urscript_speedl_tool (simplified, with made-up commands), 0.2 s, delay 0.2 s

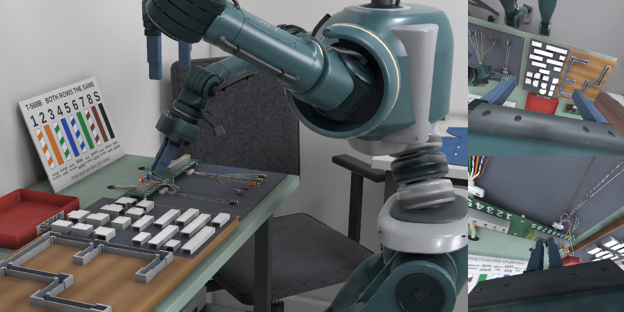R -162 526 1612, -45 87 -19, 40 1 -92, 11. L -108 250 1339, 0 100 0, -35 0 -94, 110. Base. Camera 1376, 0 29 96, 100 -1 0

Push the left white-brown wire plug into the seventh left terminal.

right: speedl(in_tool([-0.006, 0.013, -0.062, 0.06, 0.50, 0.27]), a=5)
right: rq_move(230)
left: speedl(in_tool([0.000, 0.000, 0.000, 0.00, 0.00, 0.00]), a=5)
left: rq_move(0)
set_base([0.000, 0.000, 0.00])
